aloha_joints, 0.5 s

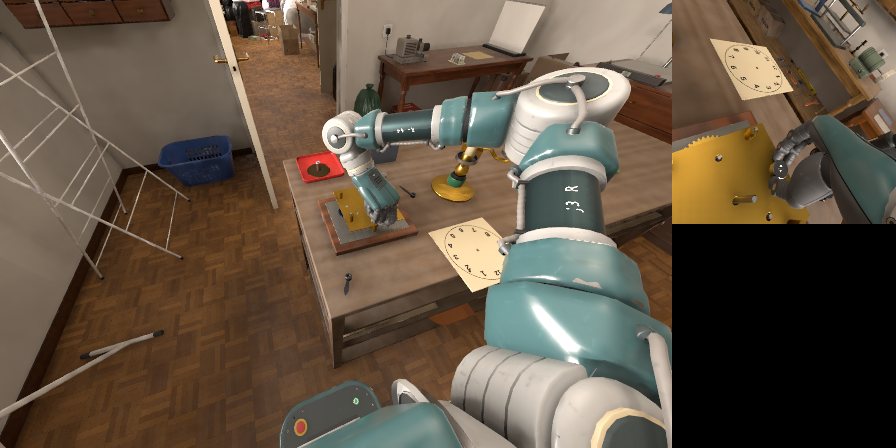R joints 110 46 -121 97 -68 108 16, 446 -259 929, 1 0 -100, -86 -50 -1, 20, tips 15 25 124, 24 59 126, 6 62 125, -10 40 66, -22 39 59. Torso joints 639. Base. Head -20 50. Camera 125 -30 1356, 60 -22 -77, -34 -94 0
[1.926, 0.800, -2.108, 1.698, -1.187, 1.892, 0.276, 0.21, 0.015, 0.025, 0.124, 0.024, 0.059, 0.126, 0.006, 0.062, 0.125, -0.010, 0.040, 0.066, -0.022, 0.039, 0.059, 0.639, 0.000, 0.000, 0.000, -0.348, 0.874]

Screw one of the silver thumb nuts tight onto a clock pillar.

[1.926, 0.799, -2.108, 1.697, -1.187, 1.891, 0.276, 0.02, 0.016, 0.041, 0.121, 0.023, 0.052, 0.123, 0.006, 0.053, 0.122, -0.010, 0.040, 0.060, -0.020, 0.039, 0.055, 0.639, 0.000, 0.000, 0.000, -0.347, 0.873]
